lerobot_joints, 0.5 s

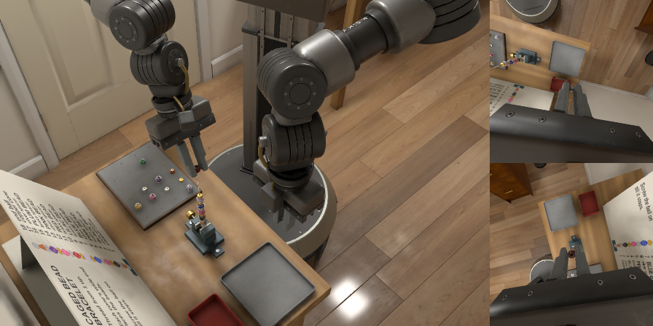R joints 98 2 -99 87 -60 -1 -65, 556 87 256, 19 36 -91, 88 -47 0, 15. L joints 112 26 -122 79 -71 24 118, 609 281 277, 0 -1 -100, 40 92 -1, 11. Torso joints 830. Base. Camera 1091 430 1045, -57 -26 -78, -41 91 0
{"right_j1.pos": 98.1, "right_j2.pos": 1.9, "right_j3.pos": -98.5, "right_j4.pos": 86.7, "right_j5.pos": -60.1, "right_j6.pos": -1.3, "right_j7.pos": -65.4, "right_grip.pos": 13, "left_j1.pos": 111.9, "left_j2.pos": 25.7, "left_j3.pos": -122.2, "left_j4.pos": 79.2, "left_j5.pos": -71.4, "left_j6.pos": 23.6, "left_j7.pos": 118.2, "left_grip.pos": 10, "t1.pos": 829.8, "forward.pos": 0.0, "left.pos": 0.0, "turn_left.pos": 0.0}

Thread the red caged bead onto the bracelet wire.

{"right_j1.pos": 95.7, "right_j2.pos": 1.7, "right_j3.pos": -99.8, "right_j4.pos": 86.1, "right_j5.pos": -58.6, "right_j6.pos": -3.1, "right_j7.pos": -66.6, "right_grip.pos": 8, "left_j1.pos": 111.9, "left_j2.pos": 25.6, "left_j3.pos": -122.2, "left_j4.pos": 79.0, "left_j5.pos": -71.5, "left_j6.pos": 23.7, "left_j7.pos": 118.1, "left_grip.pos": 0, "t1.pos": 829.7, "forward.pos": 0.0, "left.pos": 0.0, "turn_left.pos": 0.0}
